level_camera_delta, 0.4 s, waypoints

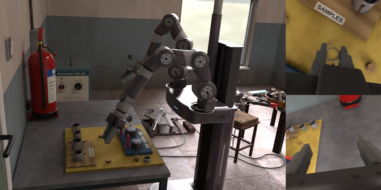R -105 528 1784, -75 52 -40, -37 17 92, 94. L -141 702 1346, -41 87 -28, -57 -1 82, 28. Base. Camera 760, 2 33 95, 100 -5 0

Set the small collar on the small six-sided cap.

R501501500500499500500 L540430500499501500490 B500500500
